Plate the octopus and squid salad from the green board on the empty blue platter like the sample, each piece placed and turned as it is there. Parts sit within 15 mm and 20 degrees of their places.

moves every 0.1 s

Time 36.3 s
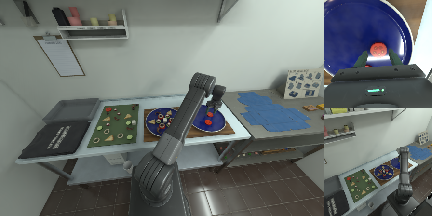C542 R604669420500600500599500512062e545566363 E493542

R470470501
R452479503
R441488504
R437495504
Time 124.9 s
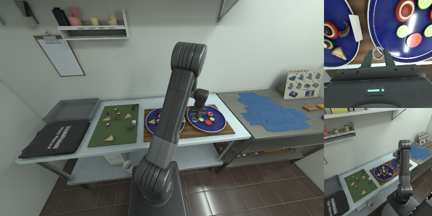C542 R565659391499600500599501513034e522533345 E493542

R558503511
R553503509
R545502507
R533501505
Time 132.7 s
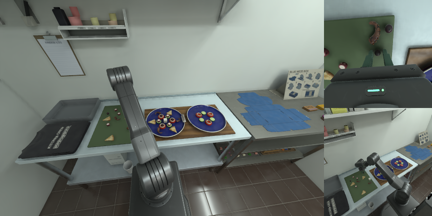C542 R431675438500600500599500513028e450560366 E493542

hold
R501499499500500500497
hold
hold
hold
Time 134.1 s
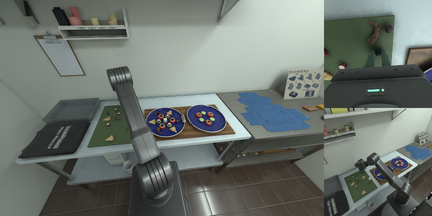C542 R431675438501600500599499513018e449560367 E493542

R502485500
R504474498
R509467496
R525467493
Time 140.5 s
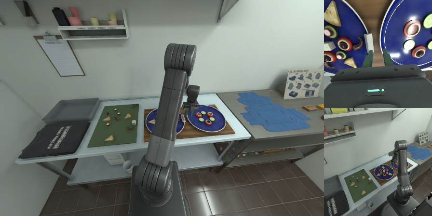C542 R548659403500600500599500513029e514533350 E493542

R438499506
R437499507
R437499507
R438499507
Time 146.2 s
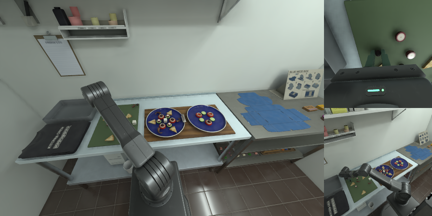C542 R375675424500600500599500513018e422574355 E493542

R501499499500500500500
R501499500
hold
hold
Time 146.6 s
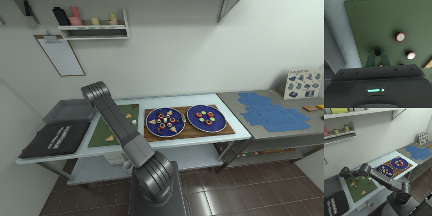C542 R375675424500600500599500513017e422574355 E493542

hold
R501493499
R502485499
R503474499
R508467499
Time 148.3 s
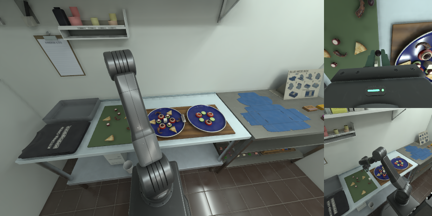C542 R447657422499600500599501513017e461538353 E493542

R562499498
R562499497
R562499497
R562500497
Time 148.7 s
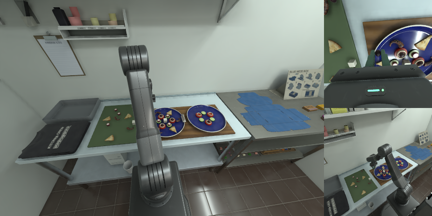C542 R474657421499600500599501513017e475535354 E493542

R562499497
R562499497
R561499498
R561500498
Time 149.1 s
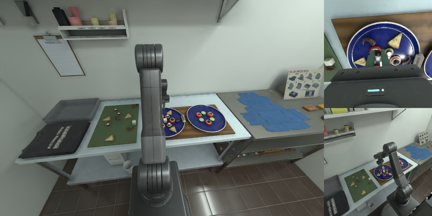C542 R502657421499600500599501513017e489534355 E493542

R562500497
R562499497
R561499497
R561500497
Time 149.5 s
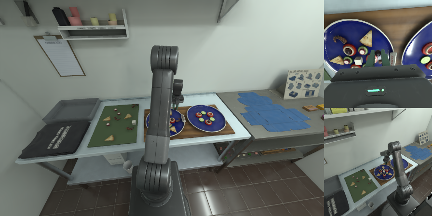C542 R529657420499600500599501513017e503536356 E493542

R561500497
R561501497
R560502497
R559503497
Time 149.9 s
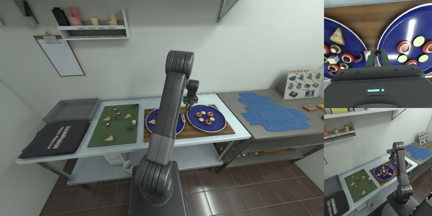C542 R557658419499600500599501513017e517542358 E493542

R553503497
R545503498
R533501498
R522501498
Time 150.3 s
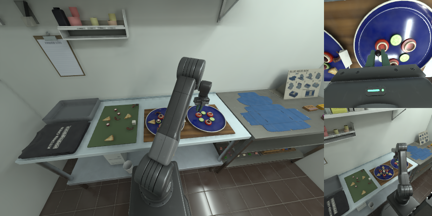C542 R577660418499600500599501513017e529548359 E493542

R510500499
R502499499
hold
R499499499
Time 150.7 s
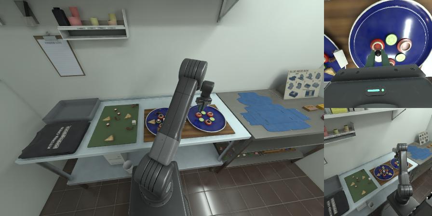C542 R580660418500600500599500513017e530549360 E493542

hold
hold
R498499499
R497499499
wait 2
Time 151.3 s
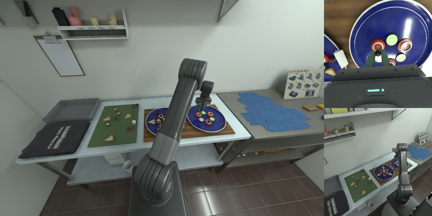C542 R579660418500600500599500513017e530549360 E493542

hold
R499507499
R499516499
R500519499
R500516499
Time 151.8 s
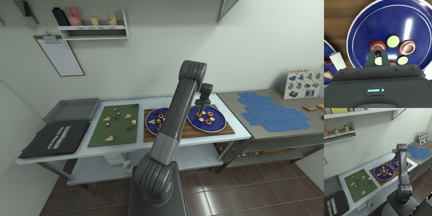C542 R579666418500600500599500513017e531552362 E493542

R499511499
R499507499500500500508
R499503499
hold
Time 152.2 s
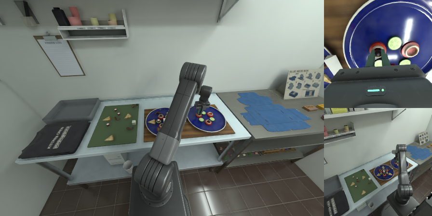C542 R579670418500600500599500513017e532554363 E493542

hold
R499499499
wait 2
R499493499
R498486499
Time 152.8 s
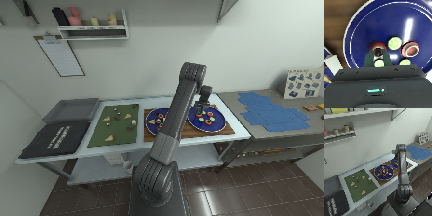C542 R579669418500600500599500513025e532554363 E493542

R490478501
R478475504500501500503
R461480509500503500500
R447489513500506500500
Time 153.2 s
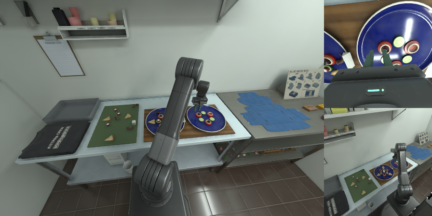C542 R570660421500600500599500511025e525547361 E493542

R440495515500511500500
R438498515500514500500
R438499515500516500500
R438499515500517500500
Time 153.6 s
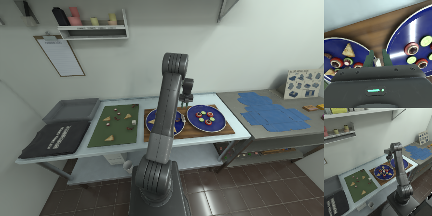C542 R543659428500600500600500491027e510544362 E493542

R438499514500518500500
R438499515501518500500
R437499515501517501500
R438499515500517501500
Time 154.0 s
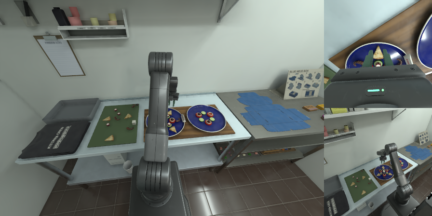C542 R515659435500600500594500465028e495543364 E493542

R438499515500517500500
R438499515500518500500
R438499515500518501500
R439500515500517501500
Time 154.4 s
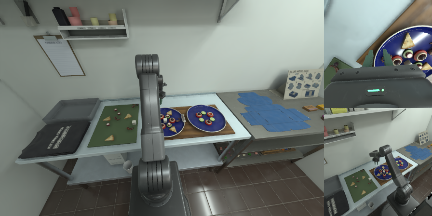C542 R488659442500600499581499441028e481547367 E493542

R439501515501517500500
R438502515501517500500
R439503515500516501500
R441505515500514501500
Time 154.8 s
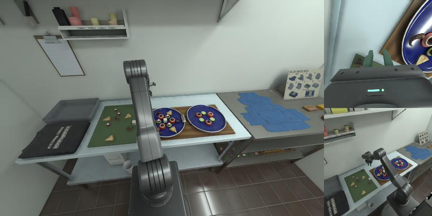C542 R460660449500600499563499422028e467554369 E493542

R446506514501510500500
R453506511501507500500
R465504508
R478503505
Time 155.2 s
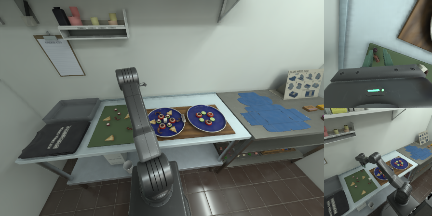C542 R440663454501600500554500416028e456564372 E493542

R490501502
hold
hold
hold
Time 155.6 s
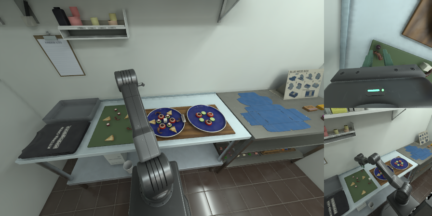C542 R437663455500600500554500416028e454565372 E493542

hold
hold
R502499499
R503499499
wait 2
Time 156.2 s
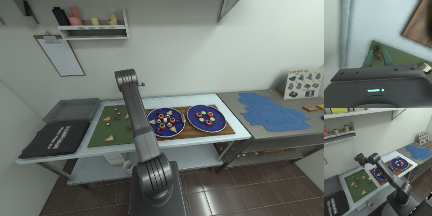C542 R437663455500600500554500416028e455565372 E493542

hold
R500505499
R500511498
R500515498
R500515499
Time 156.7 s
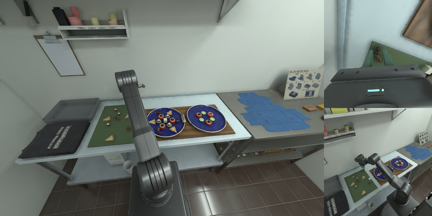C542 R437668455500600500554500416028e454567373 E493542

R501509499
R501502499
hold
hold
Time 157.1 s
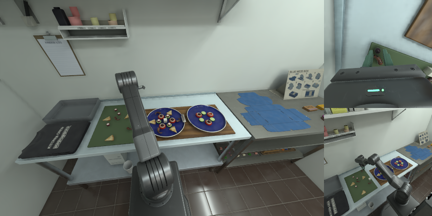C542 R437670455500600500554500416028e454568374 E493542

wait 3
R500505499
R500511499500500501500
R501511500
R501506500
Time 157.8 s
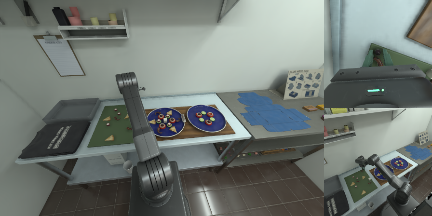C542 R437674455500600500554500416028e454570375 E493542

hold
R500500498
R501500499500500500497
hold
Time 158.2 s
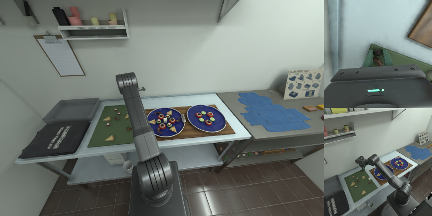C542 R437675455500600500554500416028e454571375 E493542

R501499499
hold
R501499499500500500497
hold
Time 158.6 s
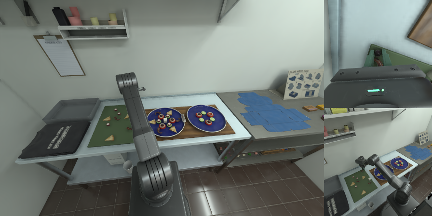C542 R437675455500600500554500416023e454571375 E493542

R501499499500500500497
hold
R500499499500500500497
hold
